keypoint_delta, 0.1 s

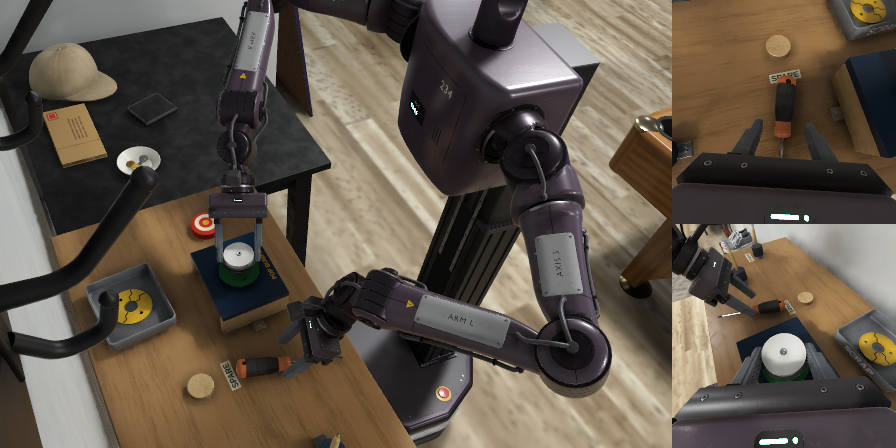R -81 935 695, 9 64 -76, -99 -1 -12, 60. L 25 1004 524, -52 85 -11, -20 0 98, 60. Base. Camera 1047, 9 76 64, 99 -12 0

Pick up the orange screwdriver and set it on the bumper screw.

R500504500491500499511500501 L498504499 B500500500
